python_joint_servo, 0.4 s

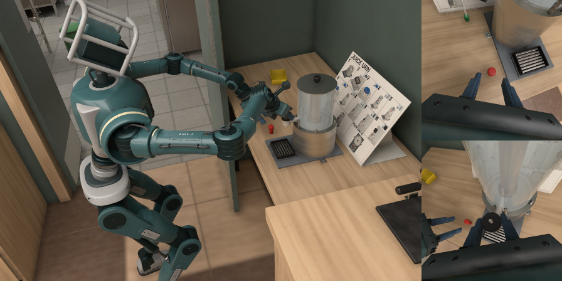R joints 93 38 -98 87 -112 50 39, 644 -140 188, 61 23 -76, 36 -93 0, 39. L joints 76 20 -88 72 68 -50 18, 625 16 82, 44 -35 -83, -63 -78 -1, 45. Torso joints 350. Base. Camera 23 -1208 1080, 21 75 -63, 93 -36 -12
right.servo_j([1.619, 0.656, -1.705, 1.525, -1.955, 0.867, 0.677])
right.gripper.move(0.039)
left.servo_j([1.331, 0.344, -1.543, 1.260, 1.191, -0.881, 0.315])
left.gripper.move(0.045)
torso.move(0.350)
base.move(0.000, 0.000, 0.000)

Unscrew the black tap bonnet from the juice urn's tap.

right.servo_j([1.537, 0.677, -1.581, 1.318, -1.387, 0.841, -0.298])
right.gripper.move(0.029)
left.servo_j([1.340, 0.343, -1.553, 1.260, 1.201, -0.878, 0.317])
torso.move(0.347)
